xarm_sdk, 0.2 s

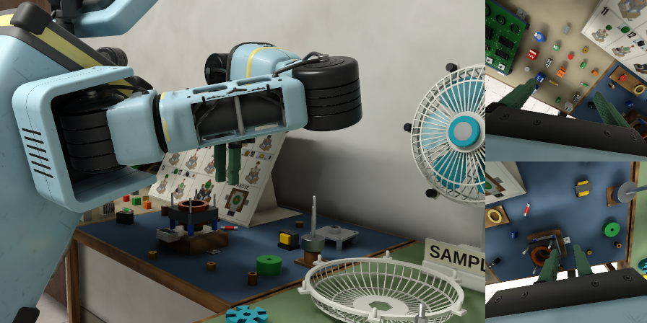R 397 -149 151, 0 0 -100, 2 -100 0, 29. L 402 333 171, 0 0 -100, 35 -94 0, 110. Base. Camera -301 -998 371, 65 74 -17, 76 -65 1
right.set_servo_cartesian([397.2, -148.5, 151.3, -179.8, -0.1, 1.3])
right.set_gripper_position(224)
left.set_servo_cartesian([402.1, 332.6, 170.6, -179.8, -0.1, 20.2])
left.set_gripper_position(850)
base.move(0.0, 0.0, 0.0)

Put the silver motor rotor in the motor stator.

right.set_servo_cartesian([419.7, -196.7, 155.9, -180.1, -0.1, 1.3])
right.set_gripper_position(136)
left.set_servo_cartesian([402.1, 333.0, 170.8, -179.8, -0.1, 20.2])
base.move(-0.2, 0.2, 0.0)
